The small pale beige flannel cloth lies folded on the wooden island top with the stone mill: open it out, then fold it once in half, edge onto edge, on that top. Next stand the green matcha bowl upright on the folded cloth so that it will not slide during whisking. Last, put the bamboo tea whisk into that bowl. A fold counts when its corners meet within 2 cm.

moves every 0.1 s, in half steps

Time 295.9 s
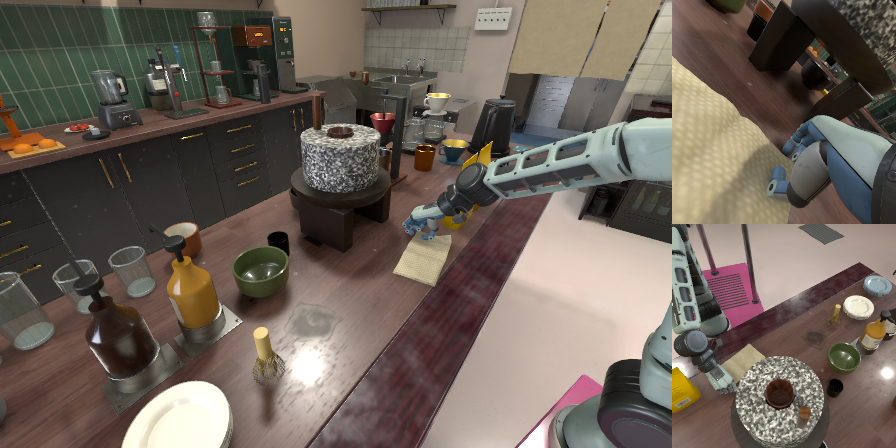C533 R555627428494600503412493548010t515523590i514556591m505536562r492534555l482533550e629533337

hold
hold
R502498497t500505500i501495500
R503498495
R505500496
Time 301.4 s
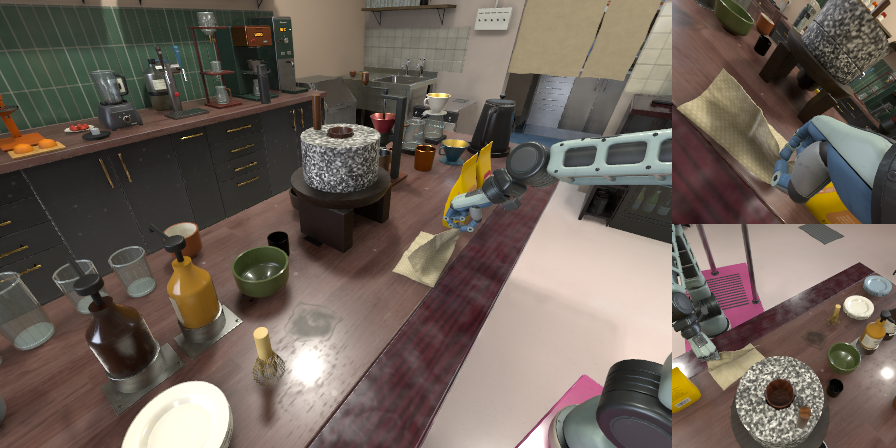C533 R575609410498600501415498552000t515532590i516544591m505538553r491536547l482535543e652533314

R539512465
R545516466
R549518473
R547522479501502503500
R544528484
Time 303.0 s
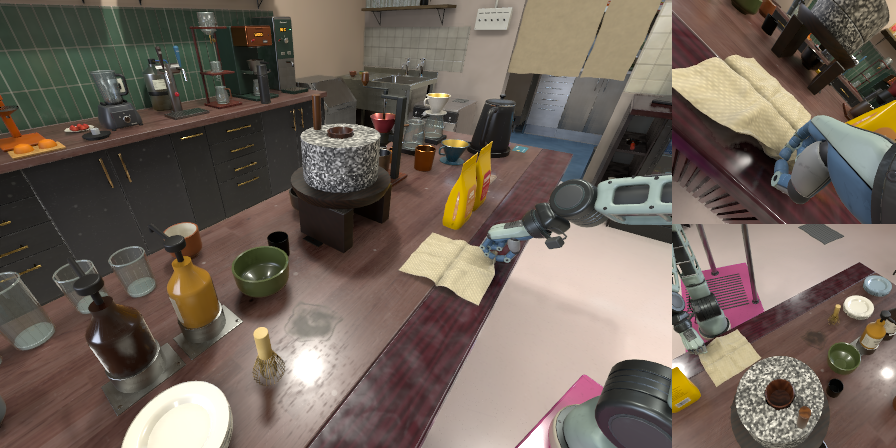C533 R596624400498600502420497560000t515532590i516544591m505538553r491536547l482535543e664537301

R504502498
hold
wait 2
R501496498t501505498i501496498
R501494498t500499499i500502499m500498503r500499503l500500502
R501488498t500493501i499509501m500500506r500497505l500499504
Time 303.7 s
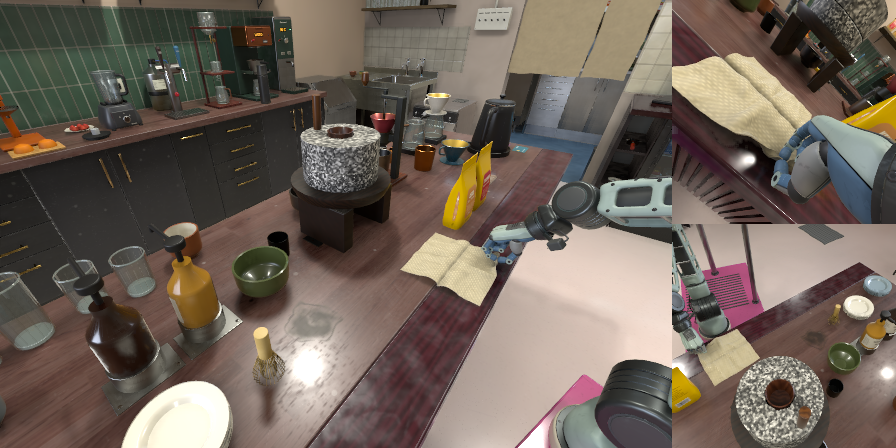C533 R597624400498600502420497560000t515531590i516545591m505536554r492535549l482535544e664537300

R499482497t500491501i498511501m500499509r500499504l501498504
R496470495i499510501m500500507l500499503
R491462488t500496500i499505500r500500502
R476476470502502501500l500500501
R464496458503502502500l500500501
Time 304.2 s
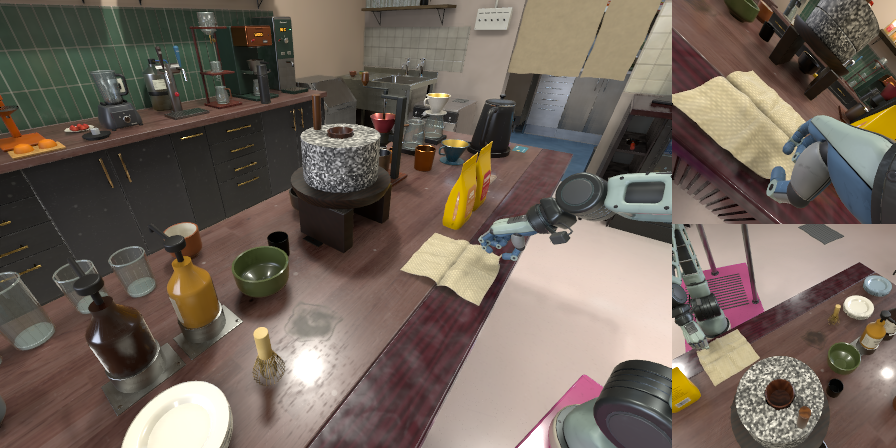C533 R593618396497600503421496561010t515523591i514556592m505536562r492534553l482534548e665538295

R470504461502500504500r500500502l500500501
R478504471l500500501
R489500484r500500502
R496500495l501499501
Rl501499501
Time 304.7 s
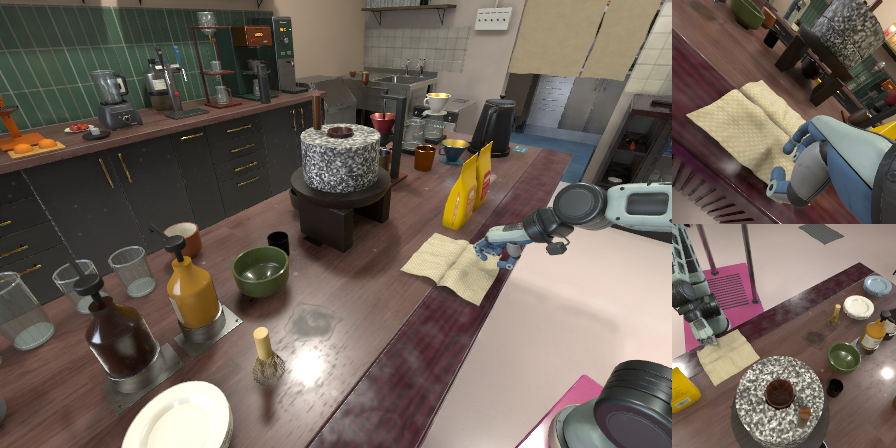C533 R588619391496600503421495561011t515523590i514556592m505536563r492534555l482533549e666539292

hold
R501500498
R503512495496494502500
R506526494491490507500
R506530494490488508500
R504524493491490507500
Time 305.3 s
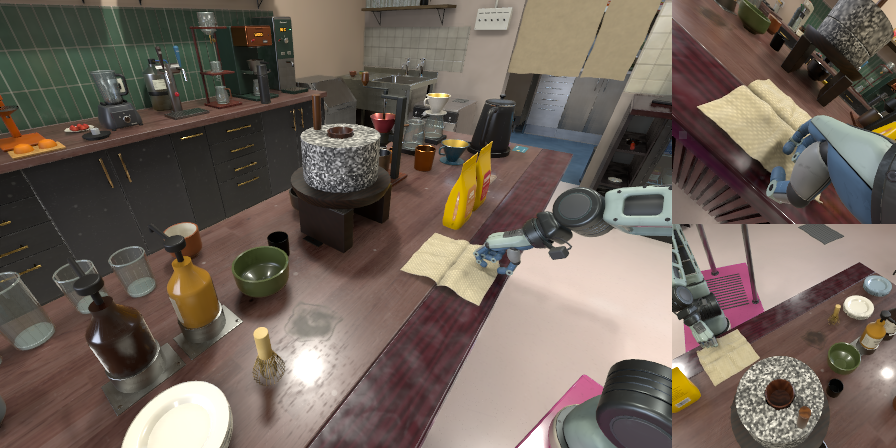C533 R589624390492600498417494556011t515523590i514556592m505536563r492534555l482533550e669539298

R502512497
R501504498
R501500498500498500500
hold
hold
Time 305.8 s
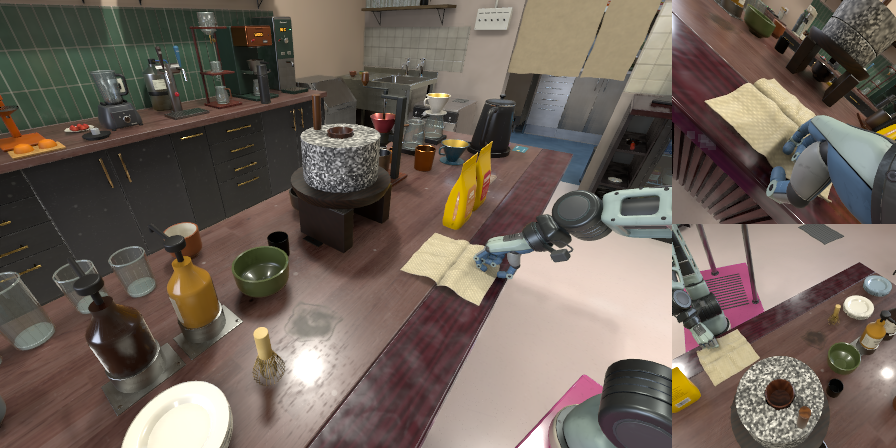C533 R589625389491599495416495554011t515523590i514556592m505536563r492534555l482533550e671538300

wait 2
R499502497
hold
R500502500
R500502500
R501502498
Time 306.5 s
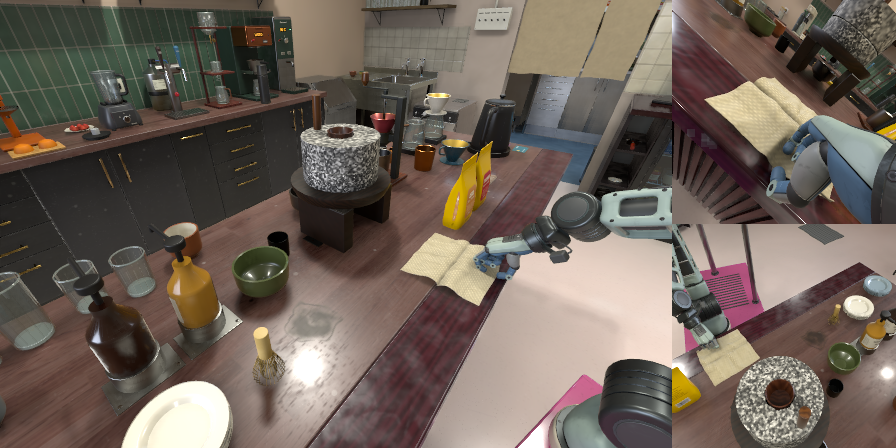C533 R589626389491599495416495554011t515523590i514556592m505536563r492534555l482533550e670538301

R499502497
R498502499
R500504500
R501498498
hold
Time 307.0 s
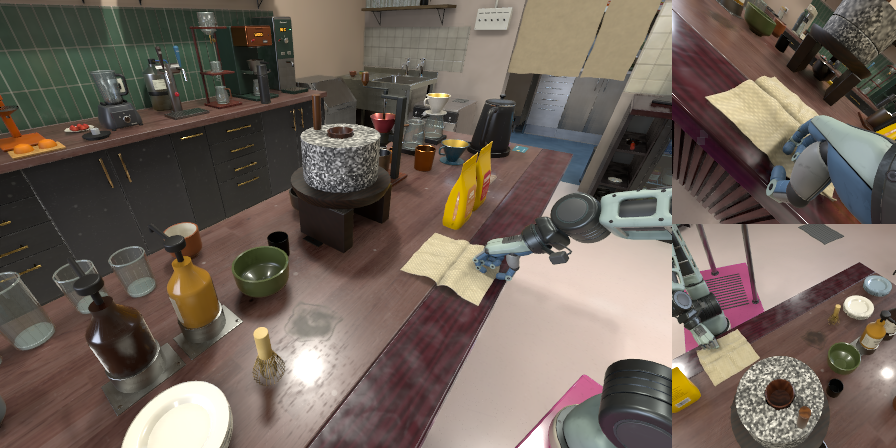C533 R589627389491599495416495554010t515523590i514556591m505536563r492534555l482533550e670538301

Rt499500501
hold
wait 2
R497500501t500503500i500497500
R494500503t500505500i500495500
R494500503
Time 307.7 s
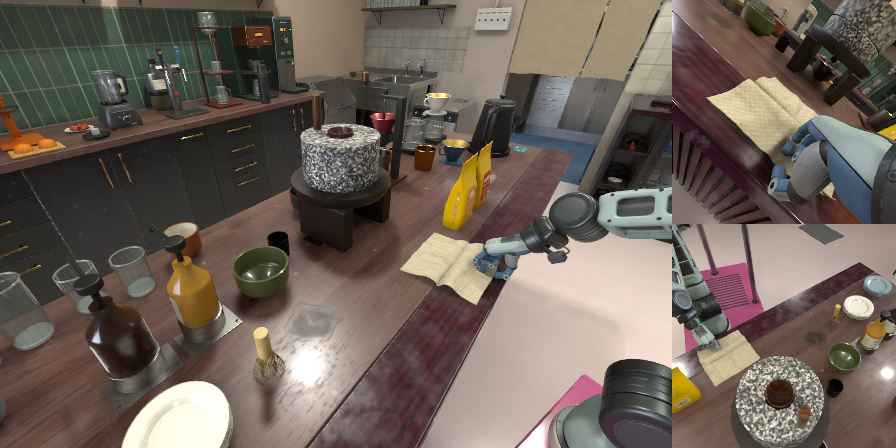C533 R589627390491599495416495554006t514526591i515553592m505536563r492534555l482533550e670538302

R495500501i500495500
R495500501i500495500
R495500501i500495500
Rt500501500i501495500
Rt500503500i501495500
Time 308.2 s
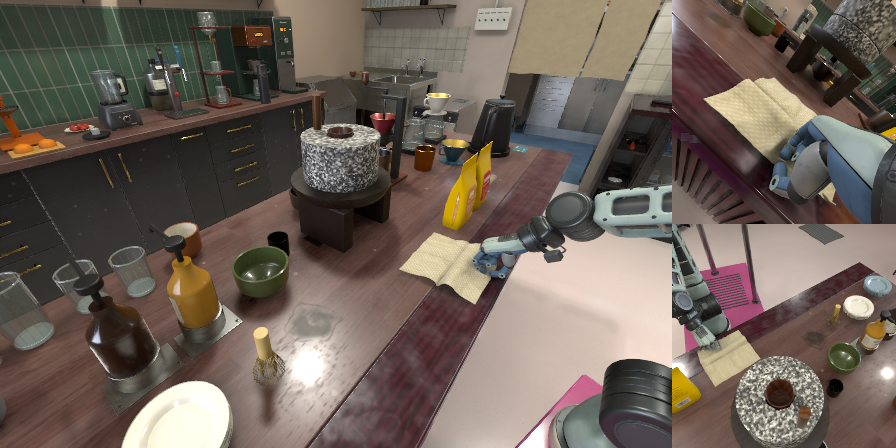C533 R588627391491599495416495554000t514528591i516546592m506536563r492534555l482533550e669537303

Rt500504500i501495500
Rt500504500i500495499
Rt500504500i500496499
Rt500505500i500496499
Rt500501499i500499499
Rt501504497i501496497m500500499r500500499
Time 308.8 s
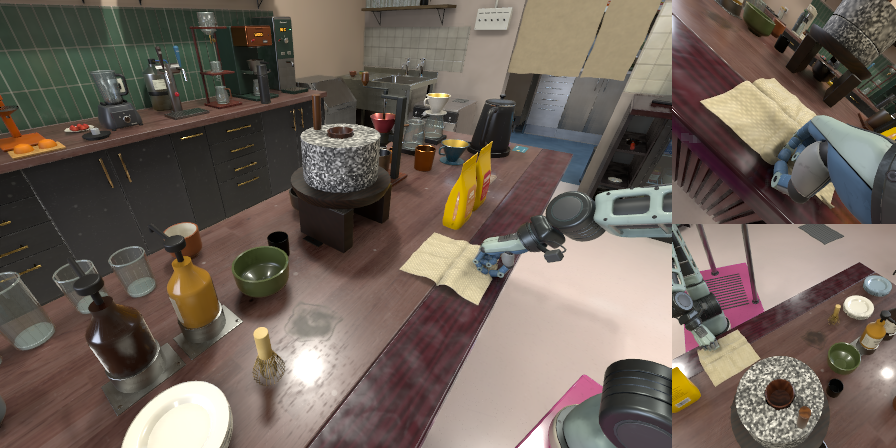C533 R588627391491599496416495554000t514531591i516543592m506536563r492534555l482533550e669537303

Rt501506496i501493495m500500497r500500497l500500498
Rt501508496i502492495
Rm500500497l501500498
Rm500500497r500500498l501500498
Rr500500498
Rm500500497r500500498l500500498
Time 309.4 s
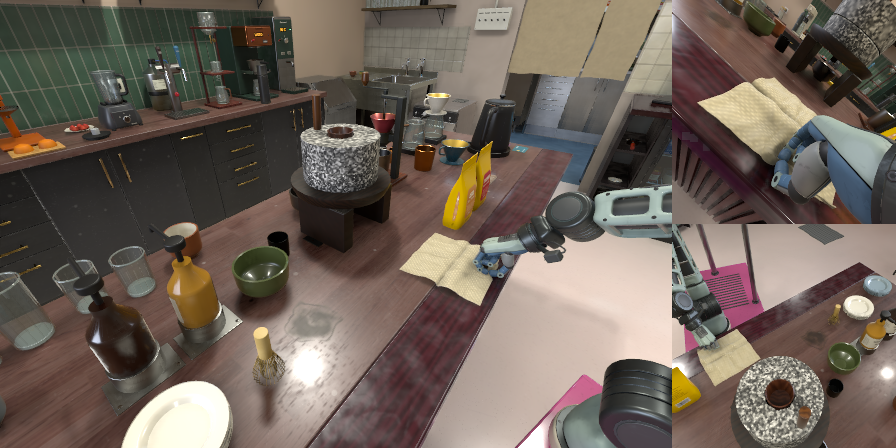C533 R588627391491599495416495554000t514531590i516542591m506536558r492534552l483533547e669537303

R497486501r500500498l500500498
R495470501m500500497r500500498
R494464503r500500498l500500498
R494466503m500500498r500501498l500501498
R496478502m500501498
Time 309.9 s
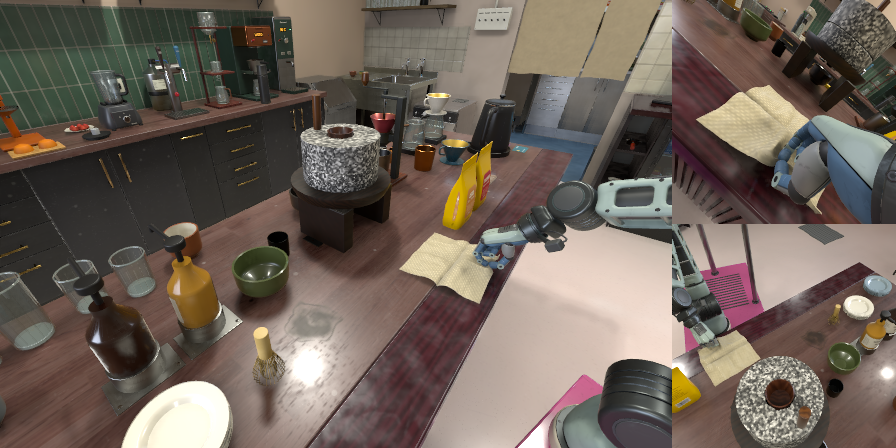C533 R586620391491599495416495554000t514531590i516542591m506536554r492534549l482533544e668538301

hold
Rr500501499l500501499
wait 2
Rr499501499
R497494501499502497500
R488482509498504492500
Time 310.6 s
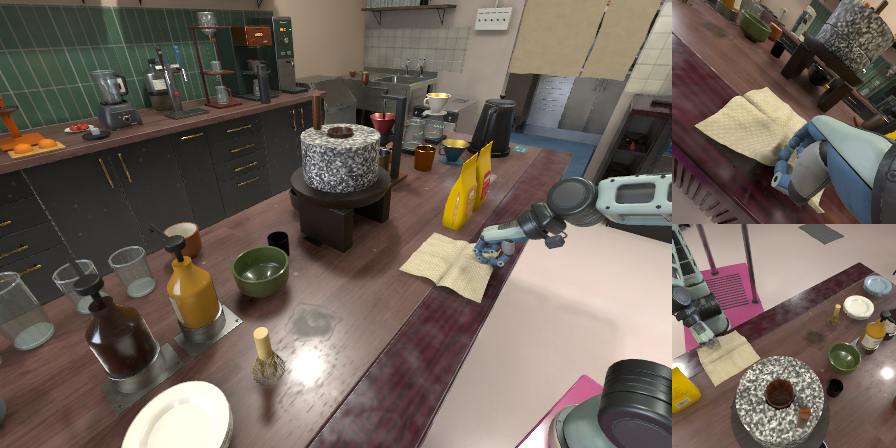C533 R586619392491600495416495554000t514531590i516542591m506537553r491536547l482535542e668537301

R474470520496504486500
R462462529492506482500
R453460537490508478500
R445470542489508475500
R443484545490508473500
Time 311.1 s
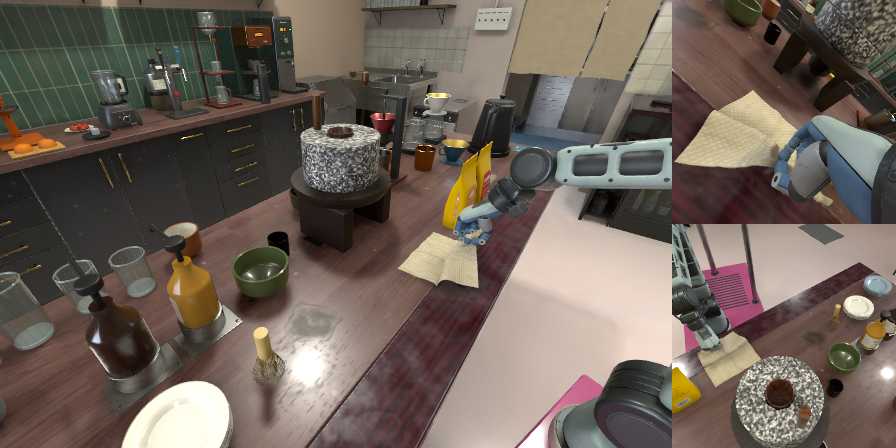C533 R575610400509599487420515559000t514531590i516542591m506537553r491536547l482535542e651533310

R442502547490508473500
R444518544493506477500
R449532539496504486500
R457538533
R470532524500500500500
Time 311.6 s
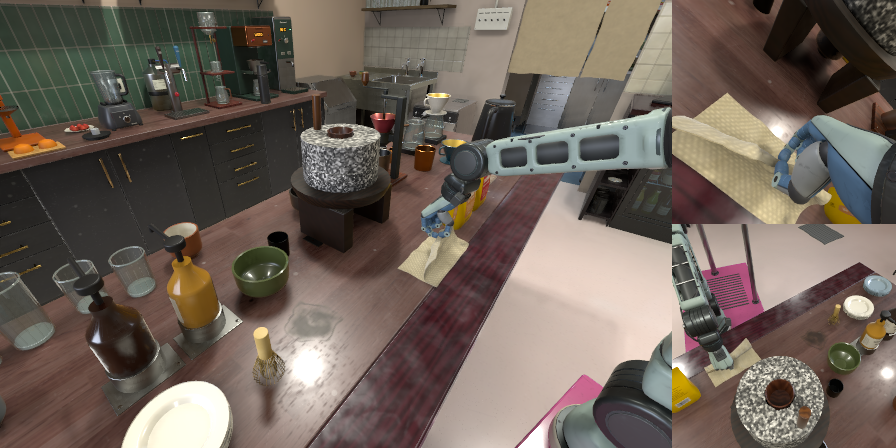C533 R562616412524595481427531561000t514531590i516542591m506537553r491536547l482535542e634532330

R480522514
hold
hold
R501498498
hold
hold
